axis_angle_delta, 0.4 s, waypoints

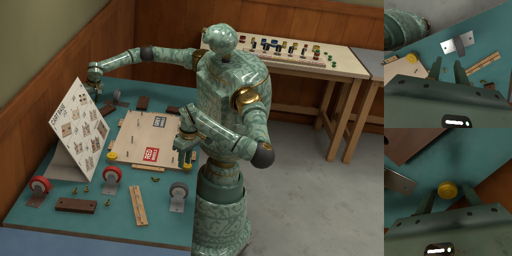R 590 -486 15, 8 -22 -97, 92 38 -1, 67. L 390 337 159, 0 0 -100, 87 49 -1, 31. Base. Camera 962 1501 1073, -39 -77 -50, -92 38 12

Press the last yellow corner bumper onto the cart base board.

right position: -0.1 0.0 0.2; gripper: 2.7
left position: 0.1 0.1 0.0; rotation: -0.64 0.76 0.04 0.4
base: 0.0 0.0 0.0
